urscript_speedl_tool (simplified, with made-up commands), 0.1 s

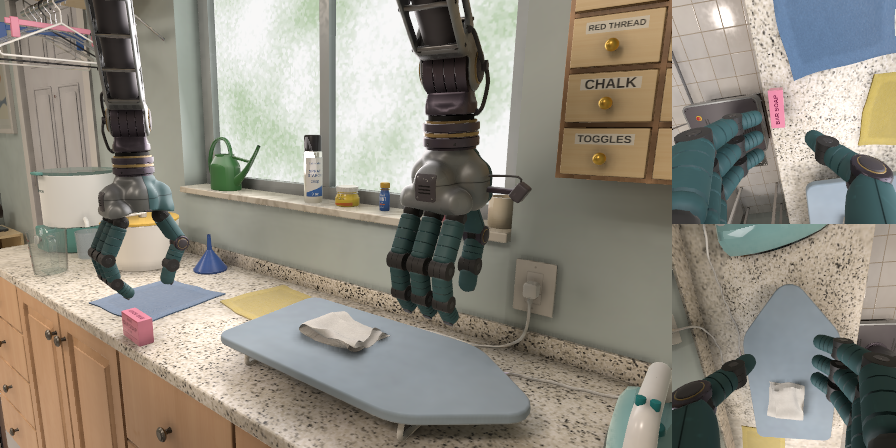R 187 262 747, 5 100 6, -67 8 -74, 97, tips 0 -64 232, 37 61 235, 0 61 235, -37 61 235. L -431 334 1023, 2 100 0, 75 -1 66, 71, tips 0 51 232, 37 -49 234, 0 -48 234, -37 -49 235. Camera 485, 0 20 98, 100 0 0

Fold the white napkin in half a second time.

right: speedl(in_tool([-0.001, 0.000, 0.000, 0.00, 0.00, 0.00]), a=5)
right: rq_move(132)
right: set_thumb([0.000, 0.000, 0.000])
right: set_index([0.000, 0.000, 0.000])
right: set_middle([0.000, 0.000, 0.000])
right: set_ring([0.000, 0.000, 0.000])
left: speedl(in_tool([0.056, -0.030, 0.164, 0.03, -0.02, -0.15]), a=5)
left: rq_move(165)
left: set_thumb([0.000, 0.000, 0.000])
left: set_index([0.000, 0.000, 0.000])
left: set_middle([0.000, 0.000, 0.000])
left: set_ring([0.000, 0.000, 0.000])
